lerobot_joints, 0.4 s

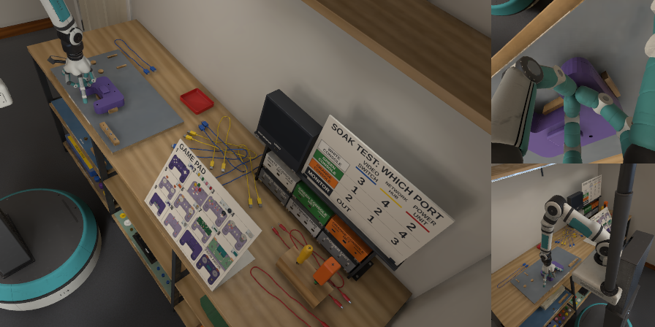R joints -20 48 117 0 15 22, 466 146 870, 0 0 -100, 100 -4 0, 3, tips 0 -9 133, 102 -33 138, 7 8 133, -7 7 133, -103 -34 138. Torso joints 829. Base. Camera 40 -1109 1983, 51 37 -78, 73 -66 17
{"j1.pos": -19.6, "j2.pos": 48.0, "j3.pos": 117.1, "j4.pos": 0.2, "j5.pos": 14.8, "j6.pos": 21.6, "grip.pos": 2, "thumb_x.pos": 0.0, "thumb_y.pos": -8.8, "thumb_z.pos": 132.9, "index_x.pos": 101.5, "index_y.pos": -33.3, "index_z.pos": 138.2, "middle_x.pos": 6.6, "middle_y.pos": 7.9, "middle_z.pos": 133.4, "ring_x.pos": -6.7, "ring_y.pos": 7.2, "ring_z.pos": 133.4, "little_x.pos": -102.9, "little_y.pos": -33.6, "little_z.pos": 137.7, "t1.pos": 828.9, "forward.pos": 0.0, "left.pos": 0.0, "turn_left.pos": 0.0}

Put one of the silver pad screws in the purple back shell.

{"j1.pos": -19.6, "j2.pos": 48.0, "j3.pos": 117.2, "j4.pos": 0.2, "j5.pos": 14.9, "j6.pos": 21.6, "grip.pos": 2, "thumb_x.pos": 0.0, "thumb_y.pos": -9.8, "thumb_z.pos": 132.9, "index_x.pos": 101.4, "index_y.pos": -33.3, "index_z.pos": 138.2, "middle_x.pos": 6.6, "middle_y.pos": 7.9, "middle_z.pos": 133.4, "ring_x.pos": -6.2, "ring_y.pos": 7.7, "ring_z.pos": 133.4, "little_x.pos": -104.4, "little_y.pos": -34.2, "little_z.pos": 137.2, "t1.pos": 828.9, "forward.pos": 0.0, "left.pos": 0.0, "turn_left.pos": 0.0}
